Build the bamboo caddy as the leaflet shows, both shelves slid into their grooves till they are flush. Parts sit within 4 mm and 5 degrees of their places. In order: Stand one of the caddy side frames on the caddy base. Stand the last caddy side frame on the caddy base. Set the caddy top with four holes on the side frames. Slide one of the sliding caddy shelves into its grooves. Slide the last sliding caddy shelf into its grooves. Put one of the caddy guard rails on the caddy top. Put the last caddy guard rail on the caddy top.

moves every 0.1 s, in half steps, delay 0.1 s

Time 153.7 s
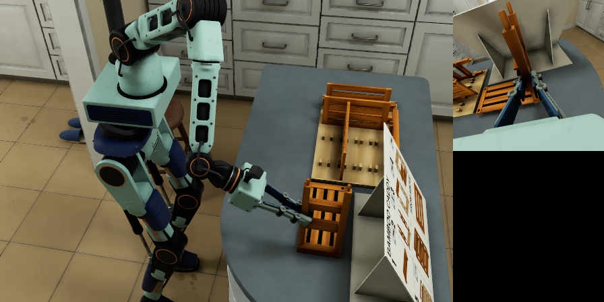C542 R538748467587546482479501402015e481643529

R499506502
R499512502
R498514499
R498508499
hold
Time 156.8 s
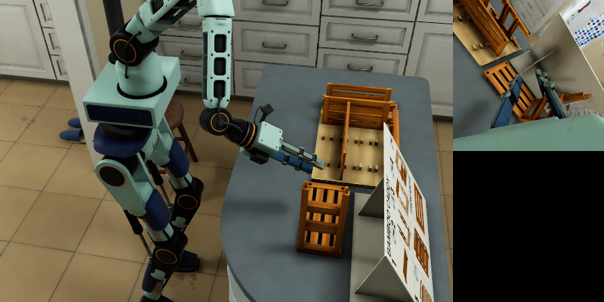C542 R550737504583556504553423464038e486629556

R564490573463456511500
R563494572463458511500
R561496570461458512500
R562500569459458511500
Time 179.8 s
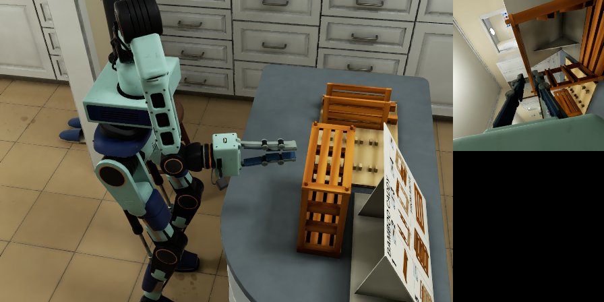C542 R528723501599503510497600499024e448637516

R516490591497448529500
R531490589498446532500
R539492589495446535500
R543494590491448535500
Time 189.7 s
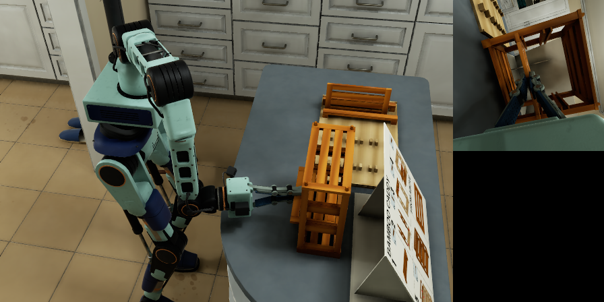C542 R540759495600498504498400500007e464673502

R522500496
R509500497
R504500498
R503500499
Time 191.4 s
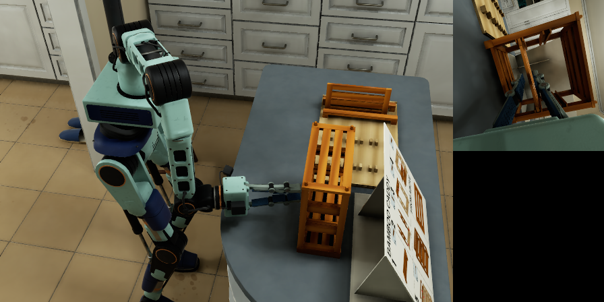C542 R533759496600499504499400500024e462673501

R495496596479484524500
R530494612473480530500
R552492613471478529500
R558488610470476526500
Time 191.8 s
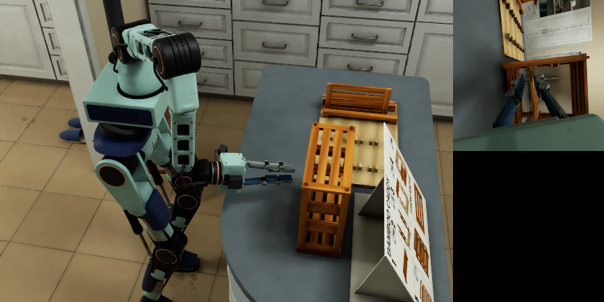C542 R533758517597518513516403517024e467660508

R558482610470474523500
R560476608468472519500
R558474603466472518500
R558470600465472515500
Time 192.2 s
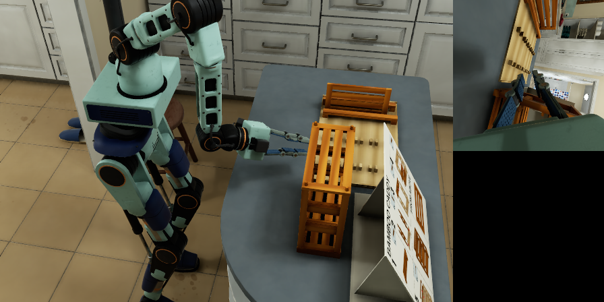C542 R548753543588541525526416547024e480638533

R561466602464470514500
R562470598463474516500
R565470597463476516500
R562472593464480517500
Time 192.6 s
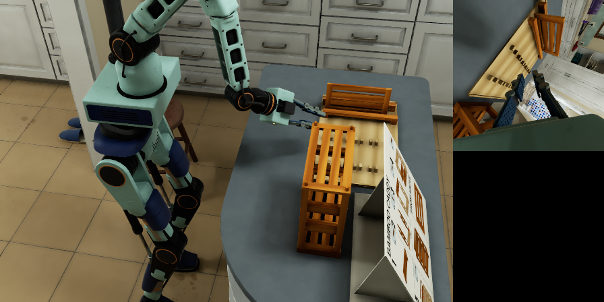C542 R560747562578556528522433570024e481627551

R559476584464486517500
R554478580464488517500
R551478578466490518500
R548480576466494518500
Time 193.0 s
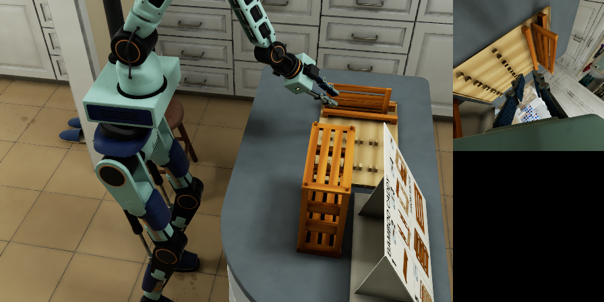C542 R574741584566573518520460589024e479618574

R543482575466496518500
R539484577467496516500
R538488572469498517500
R538498562473498515500
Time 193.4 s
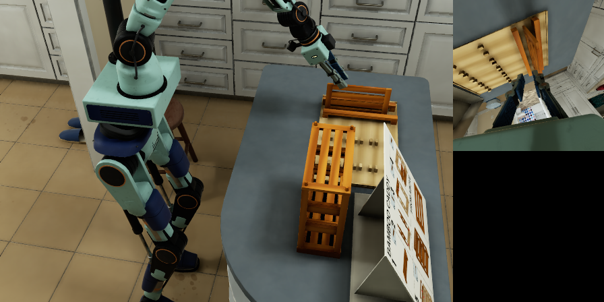C542 R583738601555584500521486597024e482620586

R538510547478500511500
R533520530487500505500
R524524514493500503500
R513516502
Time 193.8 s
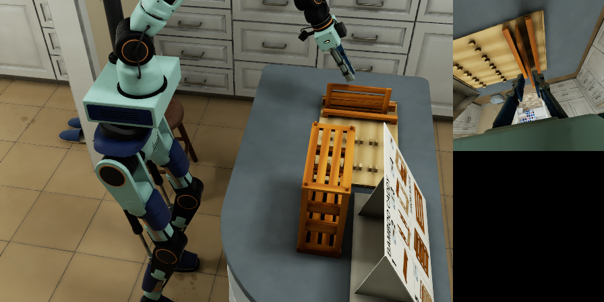C542 R590742608549586490522498598024e490627593

hold
hold
hold
R511516495
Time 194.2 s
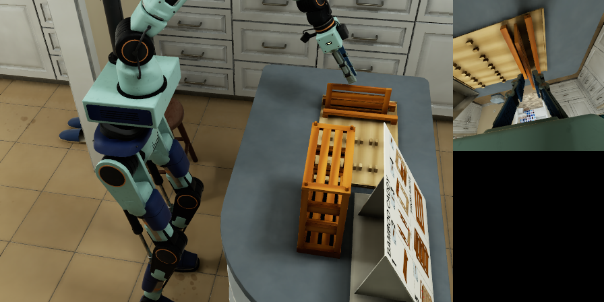C542 R591742608549586490522499598024e491628593

R523532491
R526540491
R521538495499500497500
R517530497
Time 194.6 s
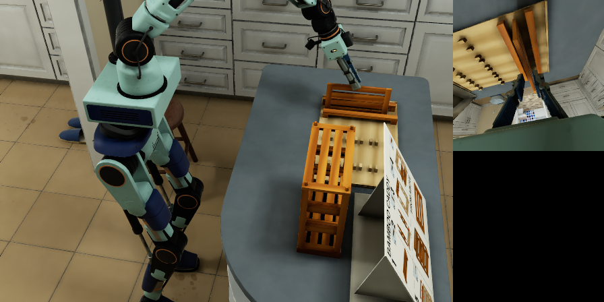C542 R595749606549586490522499598024e495632593

R513522499
R509514497
R504510498500500500477
hold
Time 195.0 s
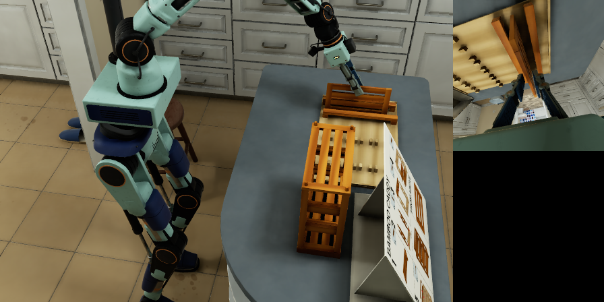C542 R598754606550586490522499598024e499636595

hold
hold
hold
hold
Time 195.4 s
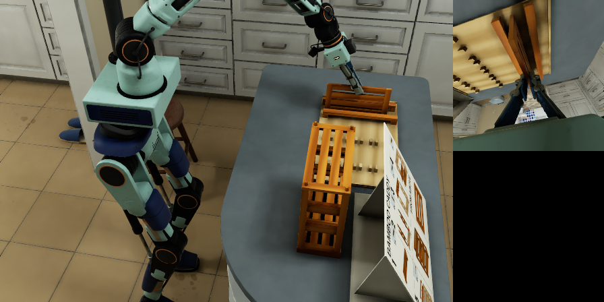C542 R598754606550586490522499598007e499636595

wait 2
R500478500e491490499
R500456500e482478490
R497430498502502501500e474468478
R492420487505508503500
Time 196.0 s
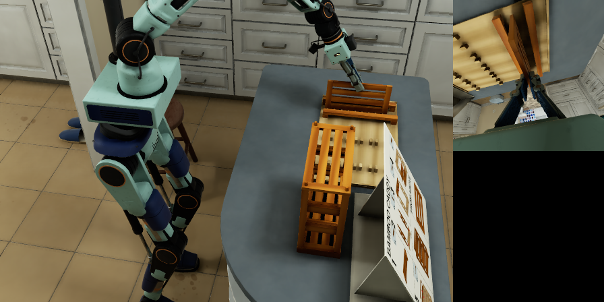C542 R597747606550586490522499598007e495632593

R473430462512524511500
R452452436519542518500
R441472426523550523500
R441482426525552524500
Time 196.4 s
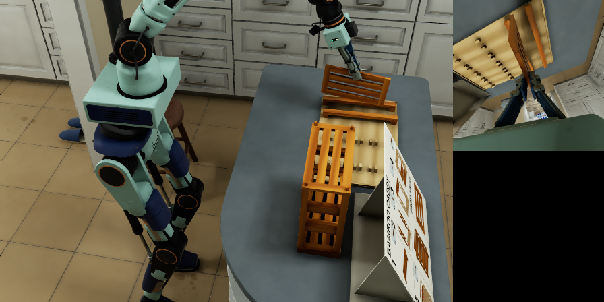C542 R590734596540591489543491590007e489625582

R441488426525554524500
R440490428525552524500
R436492430526552522500
R432492430528552524500
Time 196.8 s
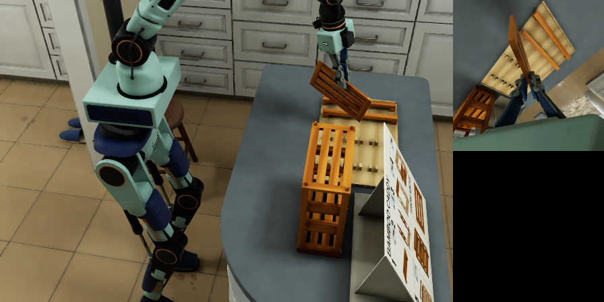C542 R579732582522597495572487568007e486624575

R430492433529552525500
R429490437530552523500
R427492443531550521500
R425492447533548522500
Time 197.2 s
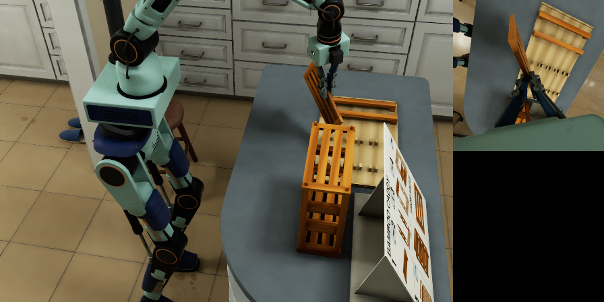C542 R562729566505599514596491527007e479621561

R426494449533548522500
R428494453534548521500
R427496458537546520500
R430498457538546519500
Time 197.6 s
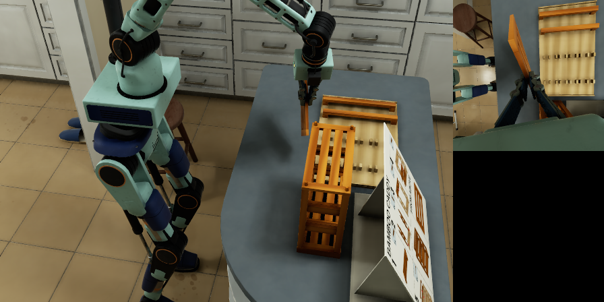C542 R548728557500594535600502495007e474620554

R433504457539546517500
R436506459539544514500
R438506460540544513500
R439508461541544511500
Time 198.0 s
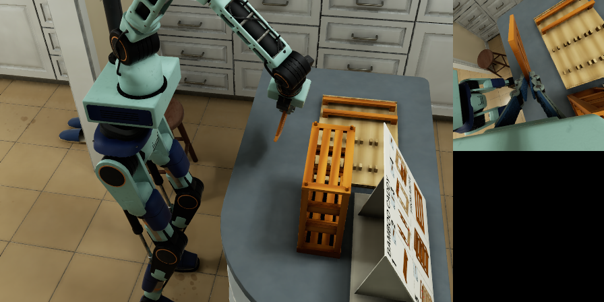C542 R531729546508577563589522461007e465623539

R444512462542544509500e473526443
R448514462542544509500
R450516464542542509500
R451516462542542509500
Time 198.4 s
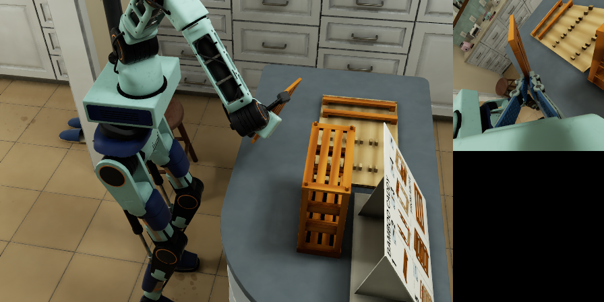C542 R520731539525558577573541446007e460628529

R457516461542542509500
R463516458542544509500
R469516457542542509500
R473516455544542510500
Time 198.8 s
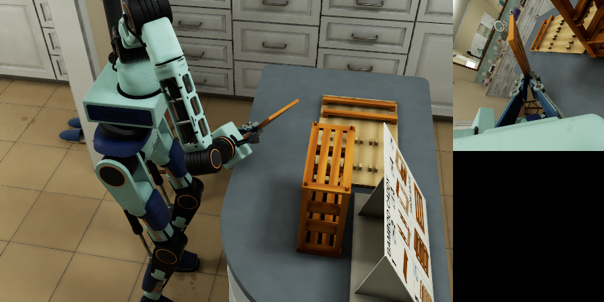C542 R511735530548535580551564442007e452638516

R479514452544542510500
R485514451544542513500
R490514450544540513500
R497514447544538513500
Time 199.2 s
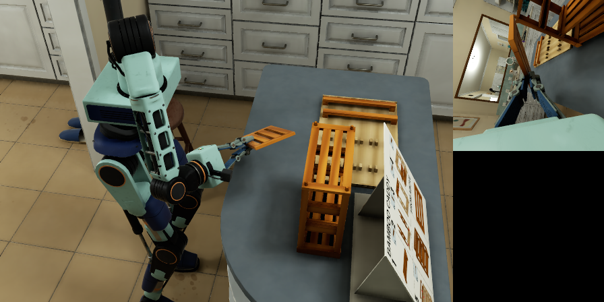C542 R506738519571514569527585455007e443649506

R502512443546538514500
R508512442544538513500
R512512447538534511500
R518510456531528511500
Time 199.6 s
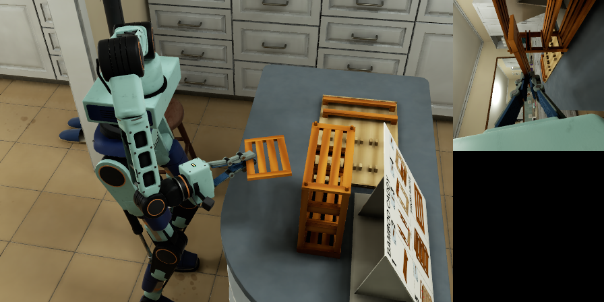C542 R506741507587501549508598482007e438657501

R525506466522520507500
R529504479512510503500
R520502489
R508500496500502500500
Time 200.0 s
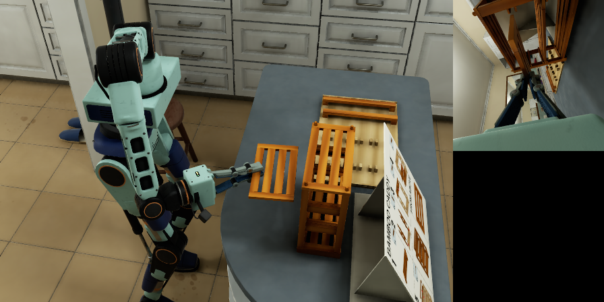C542 R511742500594499535501600499007e437659500

R500498500500502500500
hold
R500500500
R507500500
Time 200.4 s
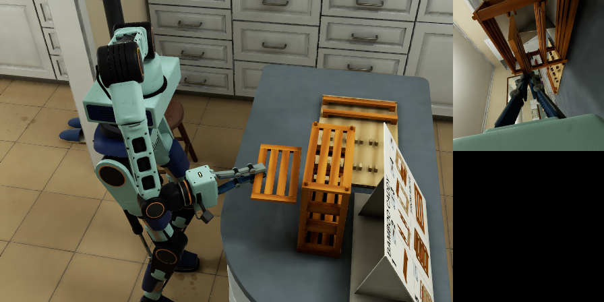C542 R512742499594499534501600499007e438659500

R514498500
R518498498
R518498495500502500500
R513500495
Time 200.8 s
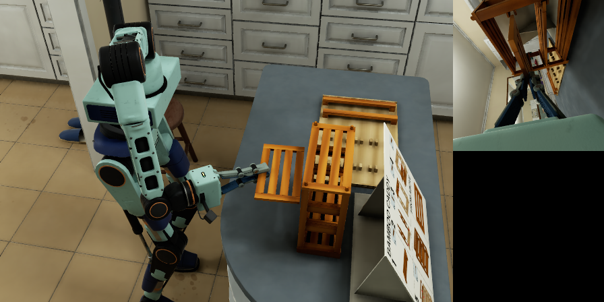C542 R515742499594499534501600499007e439659500

R507500493
R508500496500502500500
R514500500500504500500
R526498501500506500500
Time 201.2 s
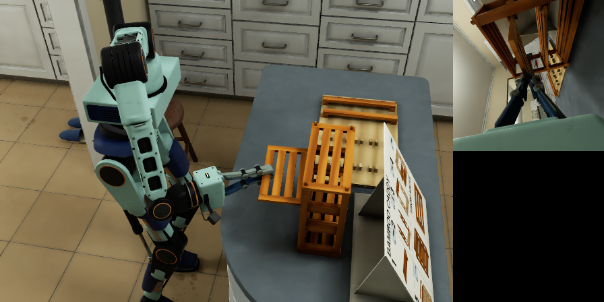C542 R517742497594499533501600500007e440659500

R537498499501506498500
R547500495
R549500492500502500500
R532500493
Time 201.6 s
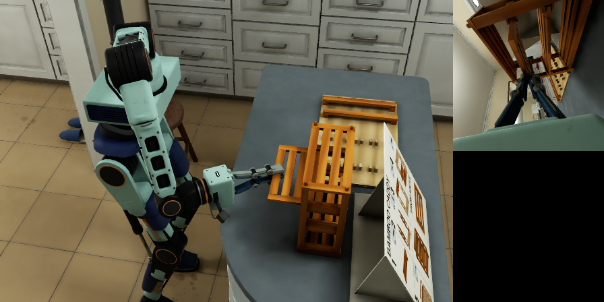C542 R526742497595499530501600500007e444660500

hold
hold
R500498500
hold
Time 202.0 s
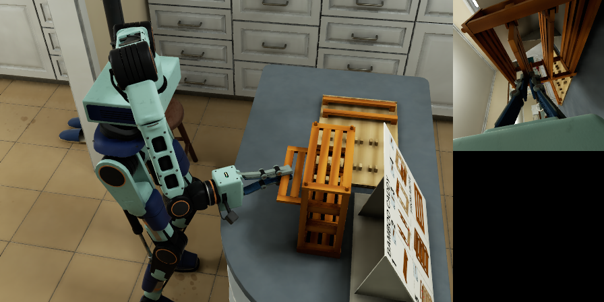C542 R528742496596499529501600500007e444660500

R500500500
R512500496
R537500491
R553502490
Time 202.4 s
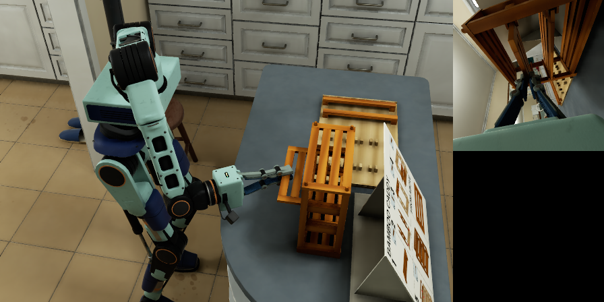C542 R531742496596499530501600500007e446661500

R554502488
R543500490
R529498493
R515498496
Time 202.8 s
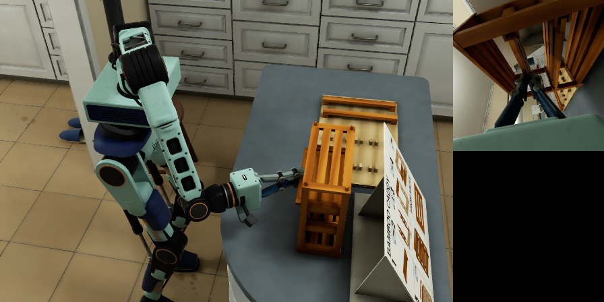C542 R540742494595499530501600500007e450663501

R507500497
R503500499
hold
hold
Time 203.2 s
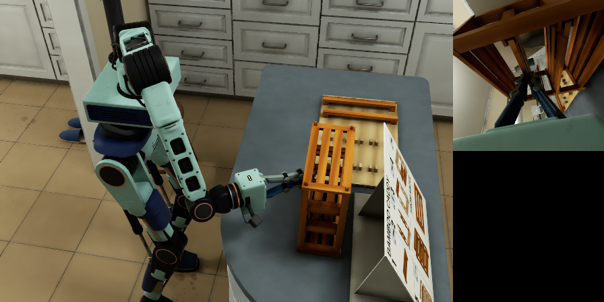C542 R543742493596499529501600500007e451663501

hold
R500500500500500500516
hold
hold
hold
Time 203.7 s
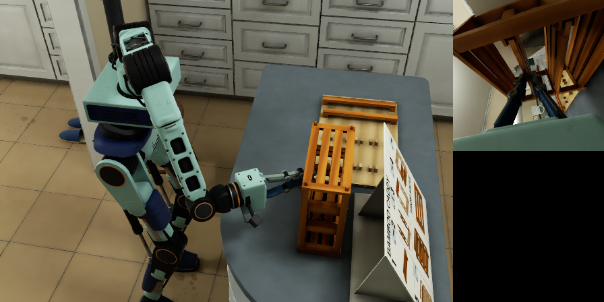C542 R543742493596499529501600500020e451663501

hold
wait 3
R481500504500500500509
R457500510
R434498516
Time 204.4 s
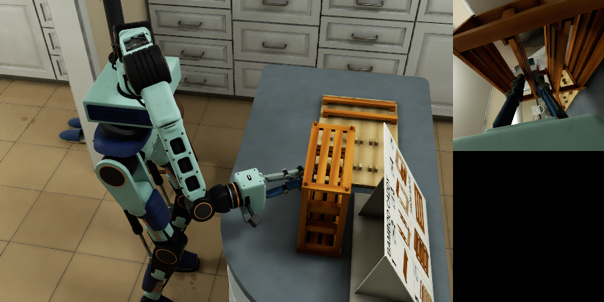C542 R541742493596499529501600500024e450663501

R426496527498496503500e475474505
R452486559497482519500
R489474594494468534500
R523468612490460544500
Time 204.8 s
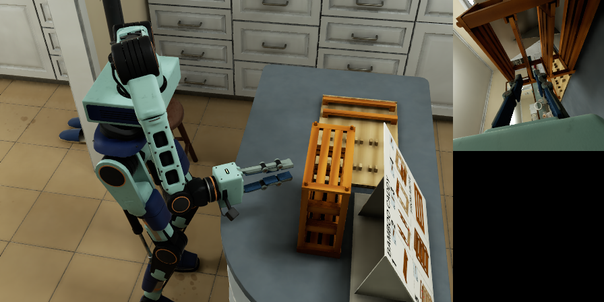C542 R528741500594505534495600499033e446655503

R541468610489460545500
R550470611486460546500
R553476611481464543500
R557482609471466539500
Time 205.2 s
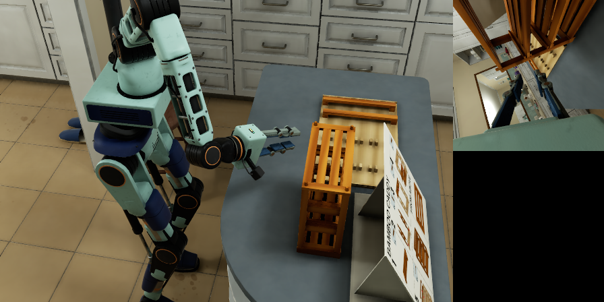C542 R535734525574538556465592484033e459633523

R561490606466468535500
R566498605460470531500
R567506604457474524500
R566514603455478516500
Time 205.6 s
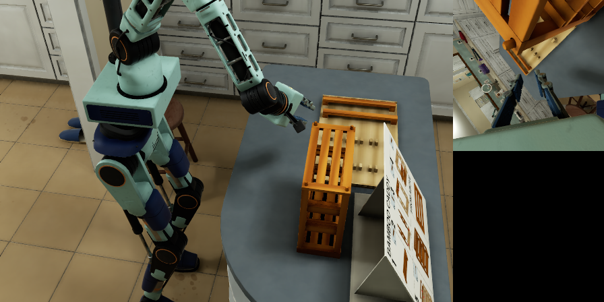C542 R551732551542572555449569449033e471620551

R565520600456480508500
R565526600457482502500
R566530598460486499500
R565534597460488495500
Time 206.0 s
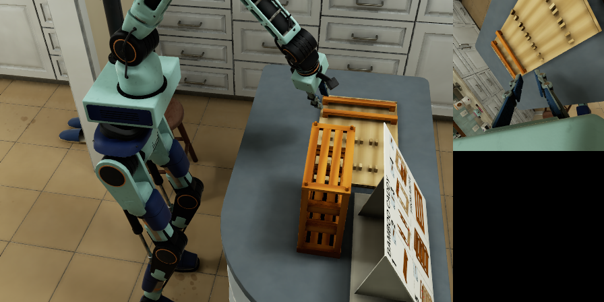C542 R565737574531589534455545423033e480619570

R565538597462486491500
R563542599463486490500
R564544594463486490500
R562546593463486490500
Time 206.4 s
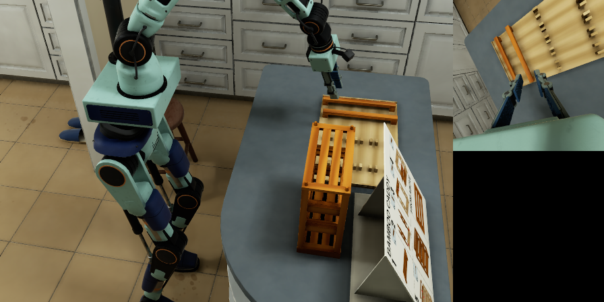C542 R578744593533593514465526410033e487623586

R561550588466486489500
R555552571473488489500
R545552548480492491500
R533546522487496494500
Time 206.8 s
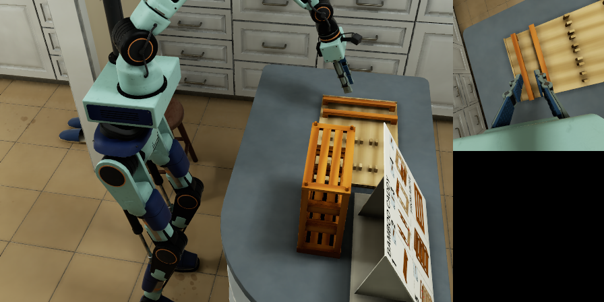C542 R593756614540591495477505403033e495640616

R522538507494498498500
R511522498498500499500
hold
hold
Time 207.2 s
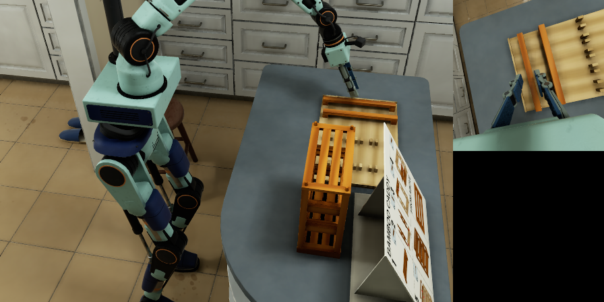C542 R597762616542590492478501402033e498646619

hold
hold
hold
R505518496
R512534496
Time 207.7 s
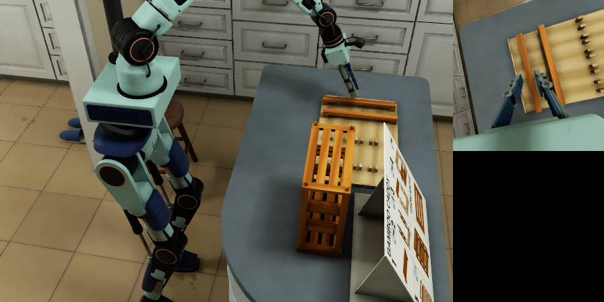C542 R597762616542590492478501402033e498647618

R517540497
R517534497
R512526496
R509522497
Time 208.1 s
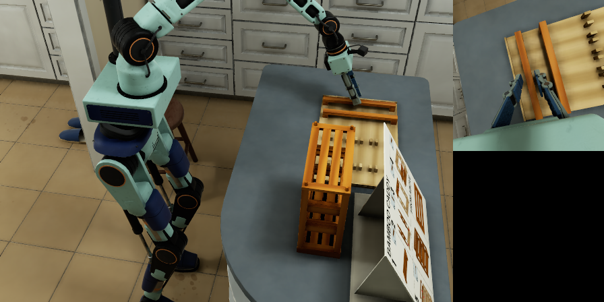C542 R600770615542590492478501403033e503653618

R507514500
R503510499500500500468
R503504499
hold
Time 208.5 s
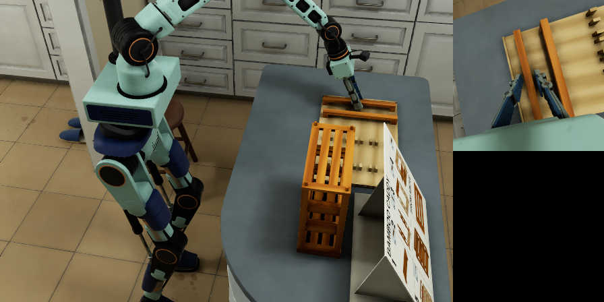C542 R601773615542590492478501403030e504655618

hold
hold
hold
R500480500
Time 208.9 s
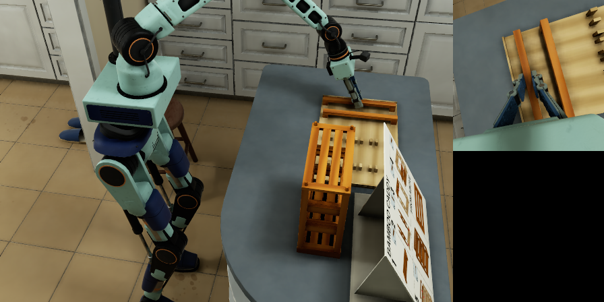C542 R602773614542590492478501403017e504655618

R498456499
R499430497
R498416489499502502500
R494408462497510505500
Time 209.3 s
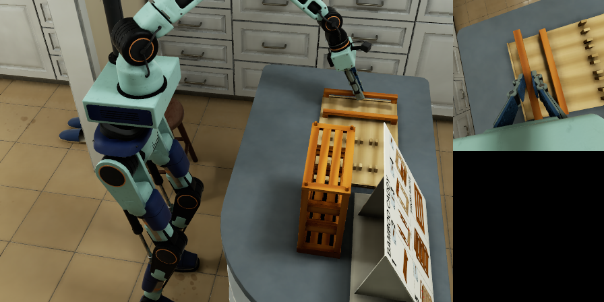C542 R601760613542590491477501403017e500647616

R488408432497518508500
R487412412497522508500e482464480
R487420402494524508500
R485424401494524508500
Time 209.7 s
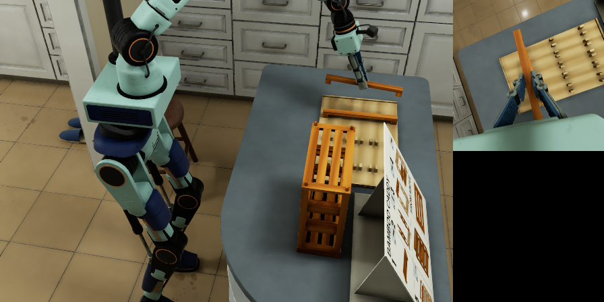C542 R599740596535592483463497407017e495638612

R484424399494526508500
R482422398496528507500
R481422400497530505500
R481420403497530501500
